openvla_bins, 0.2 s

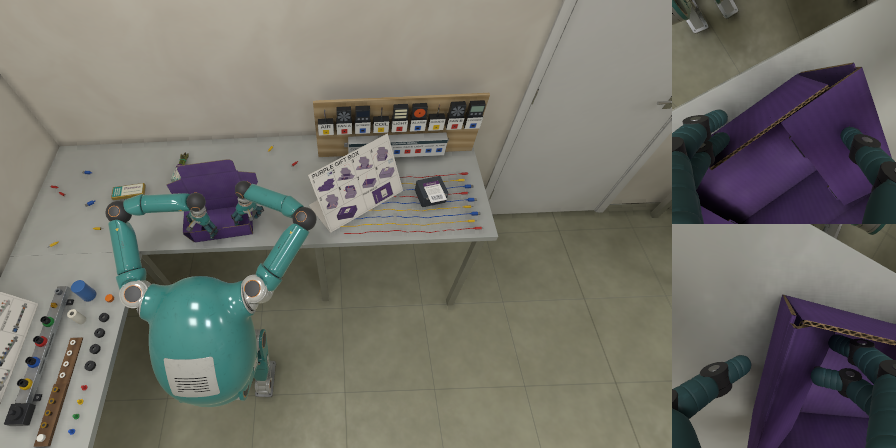R -399 -18 1941, -9 52 85, -89 33 -30, 59, tips 0 -37 135, 12 48 146, -12 30 131. L -593 18 1887, -17 45 88, -87 -49 8, 104, tips 0 62 145, 12 -59 147, -12 -59 147. Base. Camera 1646, -4 -55 -83

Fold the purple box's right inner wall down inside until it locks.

127 132 128 120 133 151 112 128 130 127 128 128 128 128 127 129 128 128 128 128 128 128 182 128 127 128 128 128 128 128 128 128 128 128 128
